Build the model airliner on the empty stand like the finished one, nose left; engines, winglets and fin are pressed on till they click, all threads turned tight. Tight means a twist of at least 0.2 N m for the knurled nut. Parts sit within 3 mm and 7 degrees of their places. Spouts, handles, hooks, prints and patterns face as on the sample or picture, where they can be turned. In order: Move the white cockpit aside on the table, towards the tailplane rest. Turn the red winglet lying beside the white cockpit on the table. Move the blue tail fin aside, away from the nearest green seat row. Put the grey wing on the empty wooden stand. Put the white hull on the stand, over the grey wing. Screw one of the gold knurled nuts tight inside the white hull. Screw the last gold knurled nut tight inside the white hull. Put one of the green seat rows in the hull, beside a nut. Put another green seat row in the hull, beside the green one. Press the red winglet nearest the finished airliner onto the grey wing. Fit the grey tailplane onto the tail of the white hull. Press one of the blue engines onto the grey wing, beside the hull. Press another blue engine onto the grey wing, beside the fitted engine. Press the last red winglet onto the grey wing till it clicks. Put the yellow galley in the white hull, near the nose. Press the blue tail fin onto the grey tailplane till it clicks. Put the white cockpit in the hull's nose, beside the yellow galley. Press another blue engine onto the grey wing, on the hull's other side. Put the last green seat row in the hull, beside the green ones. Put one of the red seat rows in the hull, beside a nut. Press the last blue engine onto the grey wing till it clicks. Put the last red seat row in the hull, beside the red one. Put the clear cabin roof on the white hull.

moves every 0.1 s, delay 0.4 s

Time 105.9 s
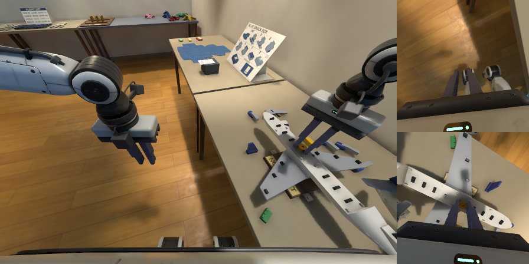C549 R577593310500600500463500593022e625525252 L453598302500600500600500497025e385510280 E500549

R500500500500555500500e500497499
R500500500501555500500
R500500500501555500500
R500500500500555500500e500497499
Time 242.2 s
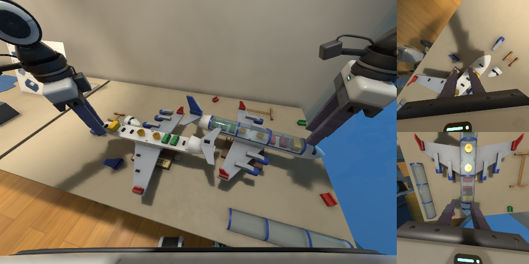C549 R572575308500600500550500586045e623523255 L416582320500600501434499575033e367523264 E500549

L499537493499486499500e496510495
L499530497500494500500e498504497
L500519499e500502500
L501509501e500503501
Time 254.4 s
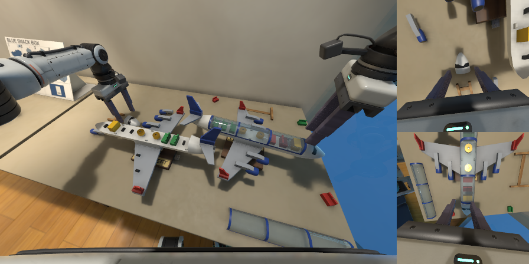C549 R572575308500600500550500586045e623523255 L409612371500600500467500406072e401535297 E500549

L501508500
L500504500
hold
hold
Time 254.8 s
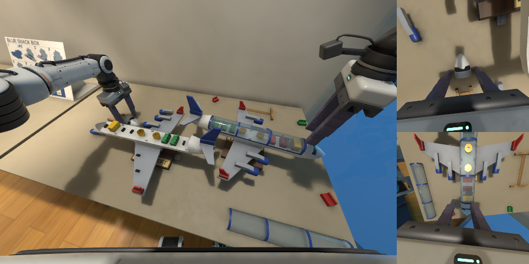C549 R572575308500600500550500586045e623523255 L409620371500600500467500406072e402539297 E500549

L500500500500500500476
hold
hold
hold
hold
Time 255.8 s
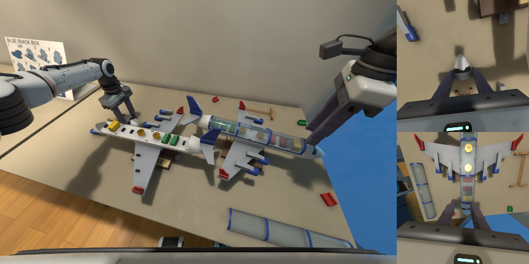C549 R572575308500600500550500586045e623523255 L409621371500600500467500406054e402540297 E500549

L500452493500518499500e491473494
L501460488500530500500
L500470485500536500500
L500478485499537500500
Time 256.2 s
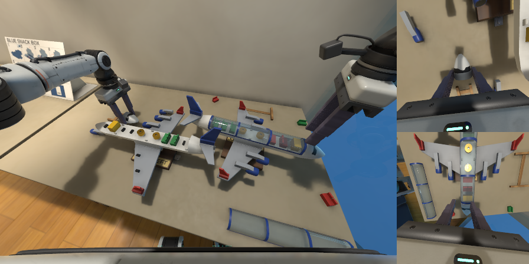C549 R572575308500600500550500586045e623523255 L409609370500600500464500407054e399532296 E500549

L500483486499537500500
L501485486500537500500e488491490
L501488485500537500500e488492490
L500489486500537500500e489494491
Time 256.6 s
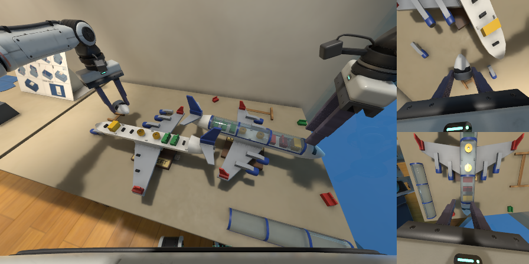C549 R572575308500600500550500586045e623523255 L409593365500600501427501432054e392524291 E500549

L500491486499537500500
L501492486499537500500
L500494485500537500500
L500494486500537500500
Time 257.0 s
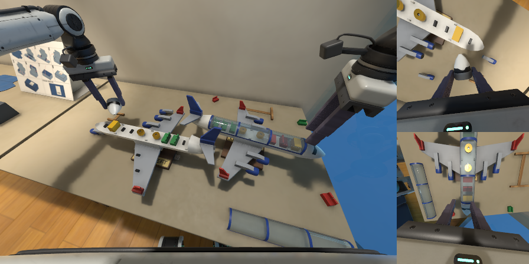C549 R572574308500600500550500586045e623523255 L409587359500600500401500483054e387521286 E500549

L500496486500537500500e491497491
L501497486500537500500
L501498485500537500500
L500500485499537500500
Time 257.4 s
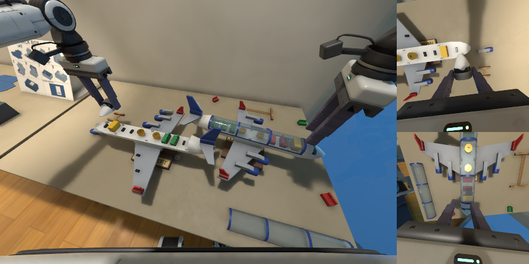C549 R572575308500600500550500586045e623523255 L409584352500600500408500539054e382521282 E500549

L500501486499537500500
L501502486500537500500e491502490
L501502486500537500500e491501489
L500501486500535500500e492502491
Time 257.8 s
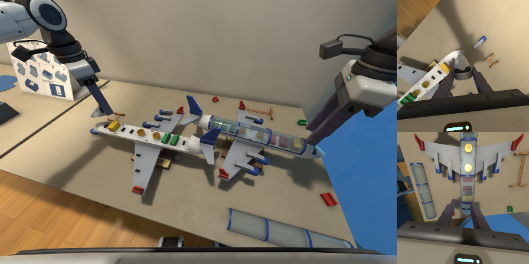C549 R572575308500600500550500586045e623523255 L409582346500600500444500583054e377521277 E500549

L500505489500530500500e493503492
L500509491500524500500
L500512495499513500500
L500513498500504500500
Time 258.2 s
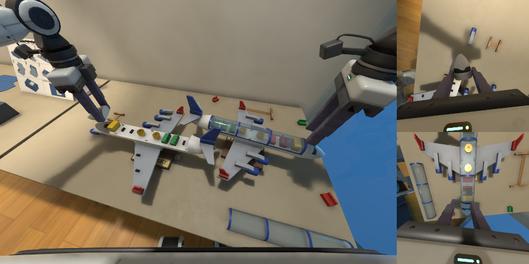C549 R572575308500600500550500586045e623523255 L409583340500600500498500600054e373522273 E500549

L500509500
hold
hold
L500504500
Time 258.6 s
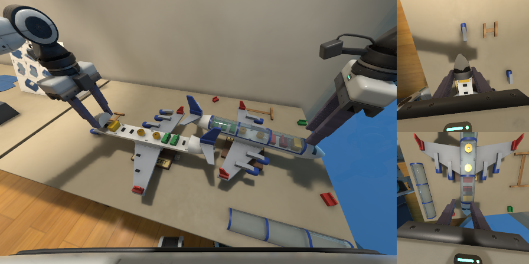C549 R572575308500600500550500586045e623523255 L409587337500600500526500596054e371525272 E500549

L500508500500501500500
L500510500
L500508500
L500505500
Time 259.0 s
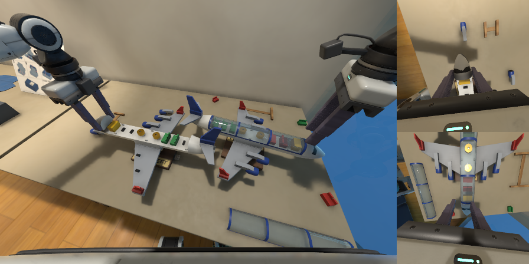C549 R572575308500600500550500586045e623523255 L409589337500600500526500596054e371525272 E500549

hold
hold
L500503500499501501500
L500503500499502502500
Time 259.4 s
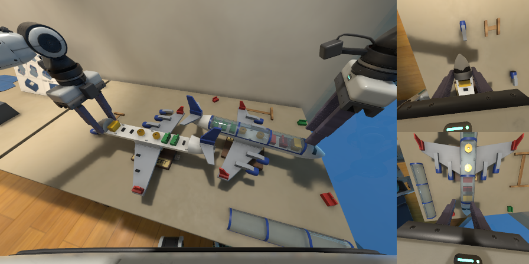C549 R572575308500600500550500586045e623523255 L409592337500600500527500596054e371526272 E500549

hold
hold
L500503500500500500500
L500503501
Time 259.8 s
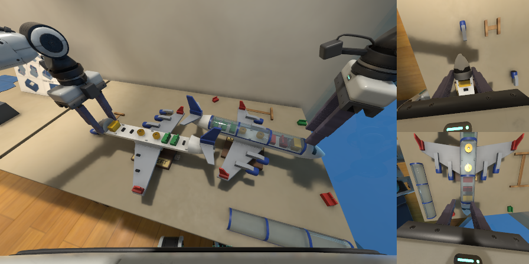C549 R572575308500600500550500586045e623523255 L409593337499600499529502596054e372526273 E500549

hold
L500502502
L499502501
hold
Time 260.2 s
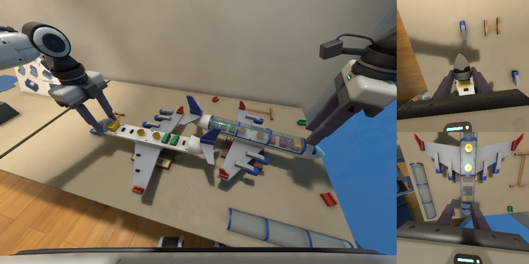C549 R572575308500600500550500586045e623523256 L409593337498600498529502596054e372526273 E500549

hold
L498502500
L499502500
hold
hold
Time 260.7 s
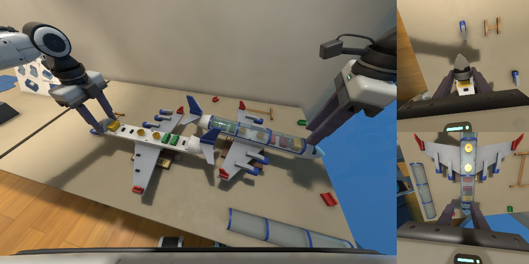C549 R572575308500600500550500586045e623523256 L409593337498600498529502596054e372526273 E500549

L500499500
L500495500
L500492500
L500492500
hold
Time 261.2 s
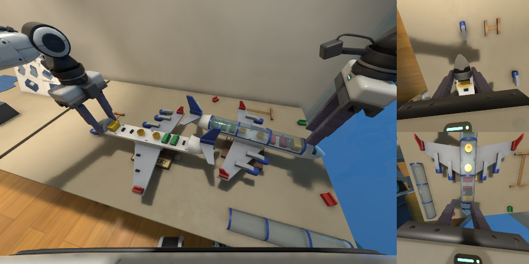C549 R572575308500600500550500586045e623523255 L409592337498600498529502596054e372526273 E500549

hold
hold
L500503500
L500506500499500501500
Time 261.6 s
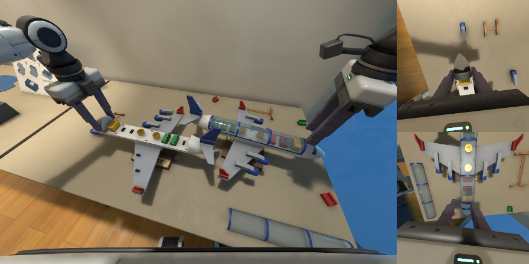C549 R572575308500600500550500586045e623523255 L409590337498600499529502596054e372525273 E500549

L500508500
L500507500
hold
hold
L500502500500500500510
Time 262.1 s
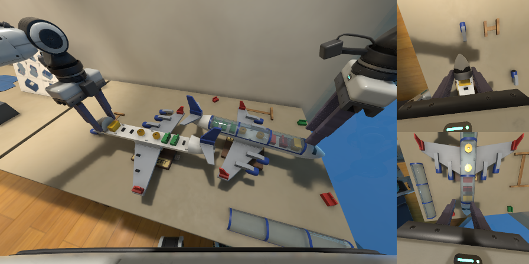C549 R572575308500600500550500586045e623523255 L409592337498600498529503596054e373526274 E500549

hold
hold
hold
hold
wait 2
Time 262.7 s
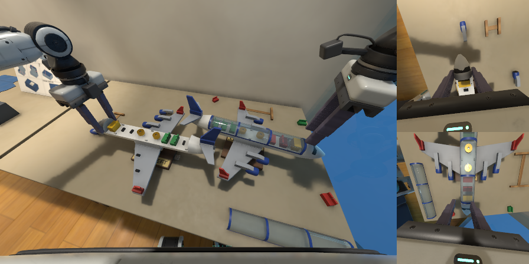C549 R572575308500600500550500586045e623523255 L409593337498600497529503596054e373526274 E500549

hold
L500490500500499500500
L499480501500496500500
L496474502500485500500e503487500
L493474504501473500467
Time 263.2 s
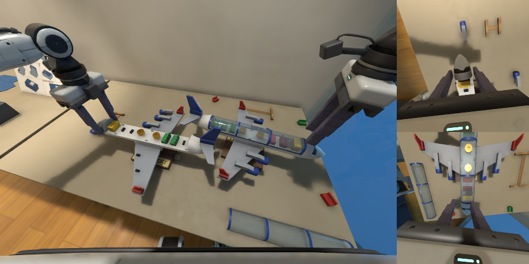C549 R572575308500600500550500586045e623523255 L409593337497600498529503596064e373526274 E500549

L491481505501466501500
L490490505501463501500
L490495505501462501500
L490498505501462500500e501497501
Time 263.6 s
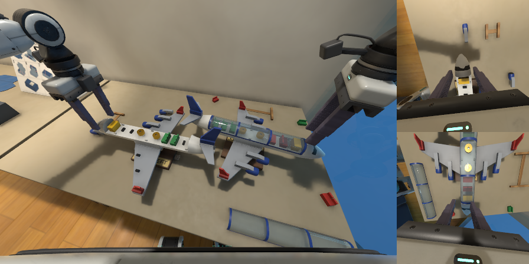C549 R572575308500600500550500586045e623523255 L408584337498600498513503599064e373522273 E500549

L490501506501463500500e501496500
L490502506501463501500
L490501505501463501500
L490501505501463500500
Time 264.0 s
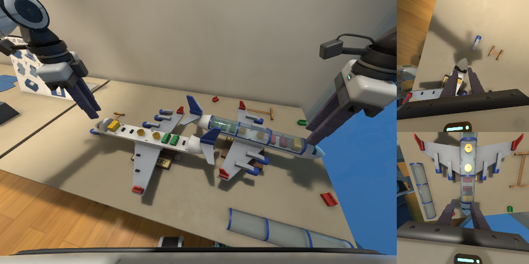C549 R572575308500600500550500586045e623523255 L404580340498600498457501590031e374521273 E500549

L490501505501462500500
L490502505500462500500e501498500
L490502505500463500500e502496501
L490502506501463500500
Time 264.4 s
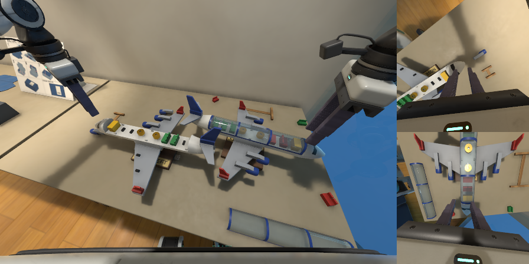C549 R572575308500600500550500586045e623523255 L399580342498600499415499553031e374521273 E500549

L490502506501463500500
L490504505500463500500
L490506505500462501500
L490508505501462501500e501499502
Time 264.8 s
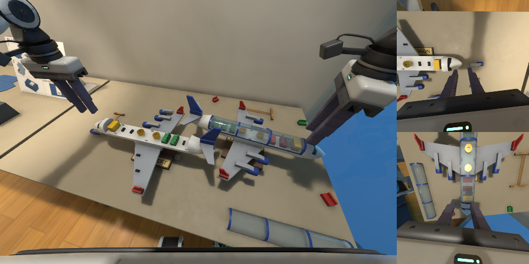C549 R572575308500600500550500586045e623523255 L395581345499600499400499497031e374520274 E500549

L490512505501463500500
L490517506501463500500
L490528505500464500500
L492537505501467500500
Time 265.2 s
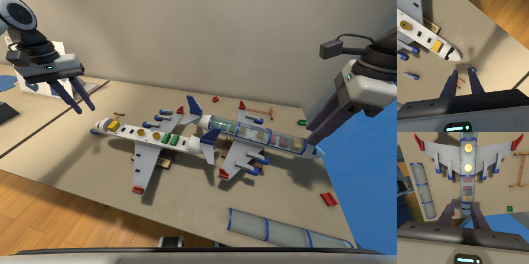C549 R572575308500600500550500586045e623523255 L390583347499600499418499443031e375521274 E500549

L495541503501479500500e498514501
L498540501501491500500e499512502
L499530500e499509501
L500519500
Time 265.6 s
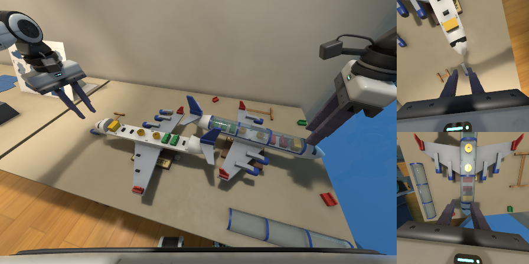C549 R572575308500600500550500586045e623523255 L386593349500600499461499408031e374526276 E500549

L500508500
hold
hold
hold
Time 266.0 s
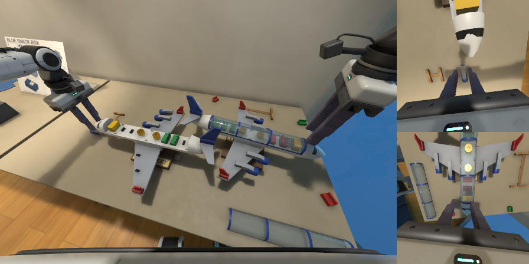C549 R572574308500600500550500586045e623523255 L385608350500600500474500403031e374530276 E500549

hold
L500506500
L500511500
L500513500
L500513500
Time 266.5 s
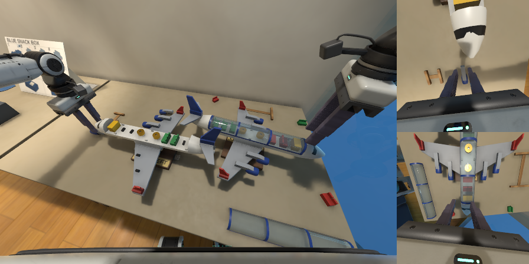C549 R572575308500600500550500586045e623523255 L385610350500600500474500404031e374530276 E500549

L500511500
L500507500
L500504500
hold
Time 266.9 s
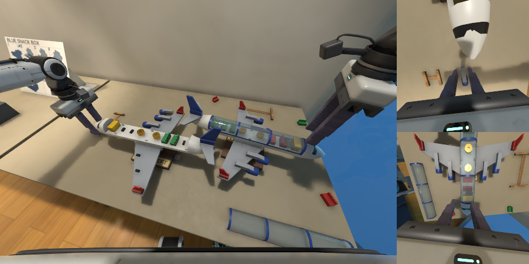C549 R572575308500600500550500586045e623523255 L385614350500600500474500404031e374532277 E500549

hold
L500499500499500500469
hold
hold
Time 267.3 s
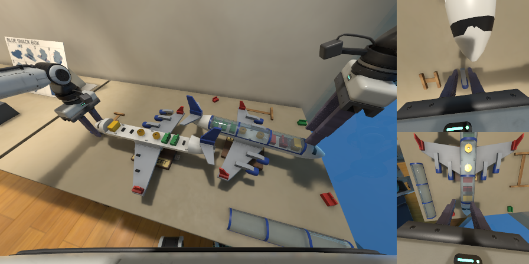C549 R572575308500600500550500586045e623523255 L385617350500600500474500404031e374533277 E500549

hold
hold
hold
hold
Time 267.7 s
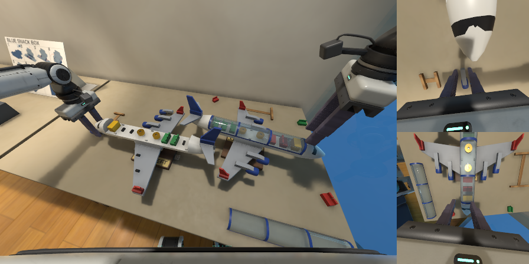C549 R572575308500600500550500586045e623523255 L385617350500600499474499404031e375533277 E500549

hold
L500490500
L500478500
L501461500
L502448498e499479494
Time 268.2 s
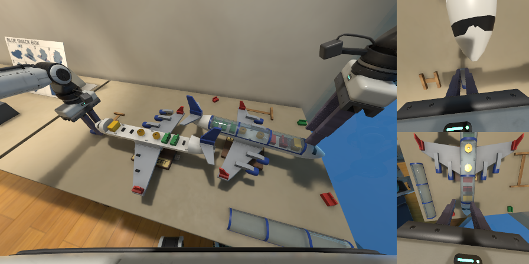C549 R572575308500600500550500586045e623523255 L385617350500600499474499404013e375533277 E500549

L509443493e499475492
L518445487e498477490
L530454480e496482488
L540464473e495486487
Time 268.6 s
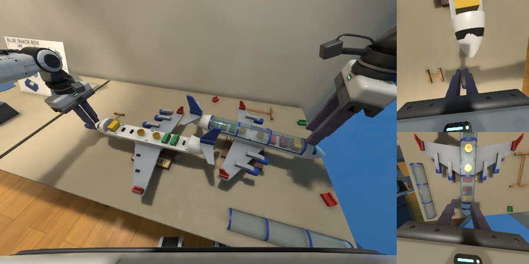C549 R572575308500600500550500586045e623523255 L385601350500600500474500404013e374527275 E500549

L546475469e496489489
L549483466499500499500e497491491
L551491465e499492494
L552497465
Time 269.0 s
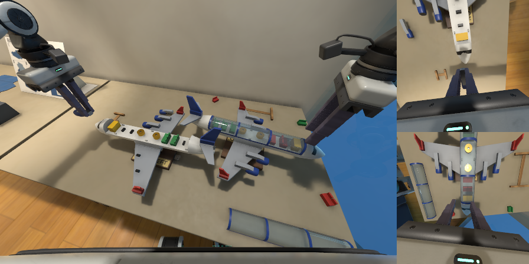C549 R572575308500600500550500586045e623523255 L398580341499600500474500404013e372519270 E500549

L553502465
L553507465
L550516466500500499500
L544524470e511496512
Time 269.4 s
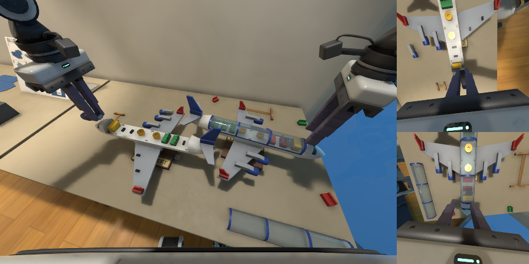C549 R572575308500600500550500586045e623523255 L419575326499600500474500404013e372515268 E500549

L528534481e508502511
L512540493
L504533499
L501521500
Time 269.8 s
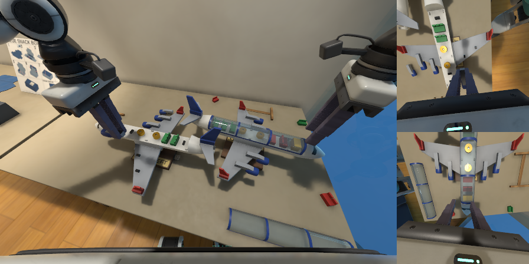C549 R572575308500600500550500586045e623523255 L440581311499600501474501404013e376512272 E500549

L500510500
hold
hold
hold
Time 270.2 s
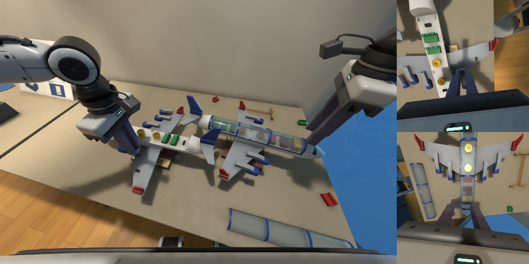C549 R572575308500600500550500586045e623523255 L443595309500600500474500404013e377517275 E500549

L500504500
L500507500
L500508499
L500508499
L500508500
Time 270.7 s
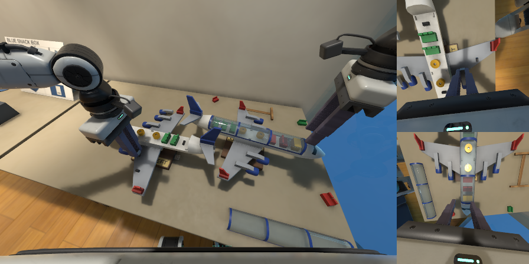C549 R572575308500600500550500586045e623523255 L443596309500600500474500404013e377517275 E500549

L500508500
L500511500
L500513500
L500513500
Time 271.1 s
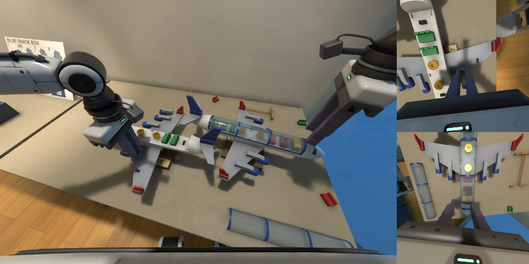C549 R572575308500600500550500586045e623523255 L443599309500600500474500404013e377519276 E500549

hold
hold
L500509500
L500505500
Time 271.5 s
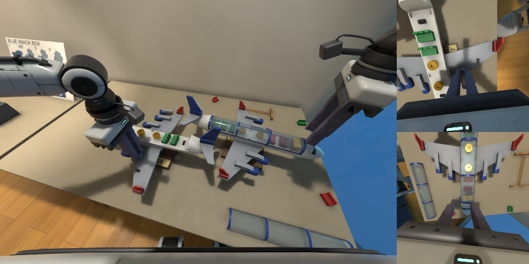C549 R572575308500600500550500586045e623523256 L443600309500600501474501403013e377519277 E500549

L500502500
L500499500
hold
hold
L500498500500501500510
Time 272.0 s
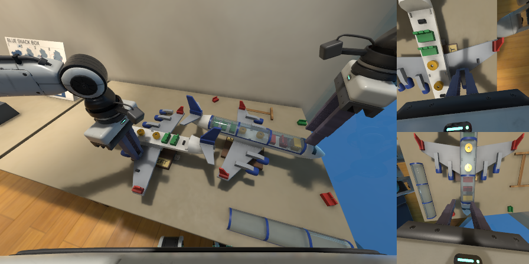C549 R572575308500600500550500586045e623523255 L443599309500600500474500403013e377519276 E500549

hold
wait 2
L500500500
hold
hold
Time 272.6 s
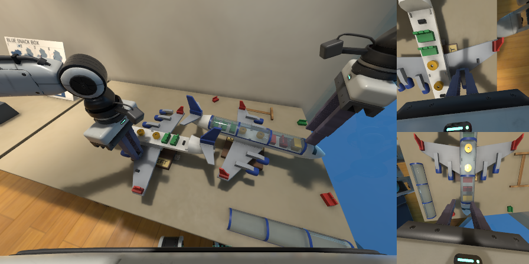C549 R572574308500600500550500586045e623523255 L443599309500600501473500404023e377519276 E500549

hold
R507502507501504500508 L498493500
R515506516501510500500 L495485500e497494494
R524510528502517500500 L488481502e493493489
R532514537503522500500 L482481503e490497486
